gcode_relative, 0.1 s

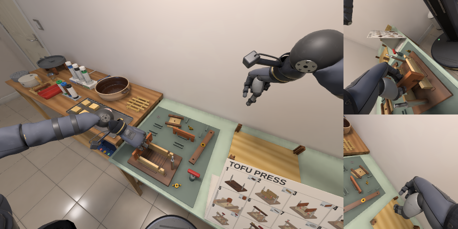R 514 -220 1223, 0 0 -100, 100 0 0, 17, tips 15 24 124, 15 69 125, 6 43 74, -10 40 66, -22 39 60. L 438 186 952, 27 -14 -95, 40 92 -2, 5, tips 15 -35 124, 24 -55 125, 6 -56 125, -10 -43 56, -22 -42 51. Base. Camera 130 8 1514, 69 7 -72, 10 -99 0

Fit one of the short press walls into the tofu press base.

T1 G91 G1 X0.0 Y0.0 Z0.0 A0.0 B0.0 C0.0 S16.2
T2 G91 G1 X-0.2 Y-0.1 Z-1.8 A0.0 B0.0 C0.0 S0.0
